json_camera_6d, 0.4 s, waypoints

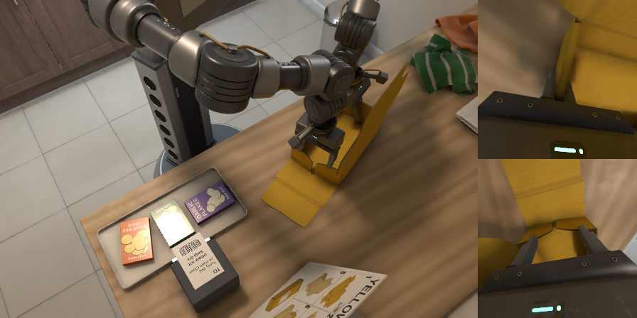R 200 -10 1052, 5 55 83, -79 -49 37, 80. L 358 -132 1196, 35 69 63, -60 68 -41, 9. Base. Camera 1825, -5 -55 -83
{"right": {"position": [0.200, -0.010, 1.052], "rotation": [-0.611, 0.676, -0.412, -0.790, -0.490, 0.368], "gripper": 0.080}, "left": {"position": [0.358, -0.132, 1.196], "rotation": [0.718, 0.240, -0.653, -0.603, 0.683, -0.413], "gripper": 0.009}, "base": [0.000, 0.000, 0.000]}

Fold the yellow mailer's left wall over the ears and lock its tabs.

{"right": {"position": [0.204, -0.006, 1.052], "rotation": [-0.610, 0.676, -0.414, -0.791, -0.489, 0.368], "gripper": 0.081}, "left": {"position": [0.362, -0.128, 1.197], "rotation": [0.716, 0.240, -0.656, -0.606, 0.680, -0.412], "gripper": 0.009}, "base": [0.000, 0.000, 0.000]}
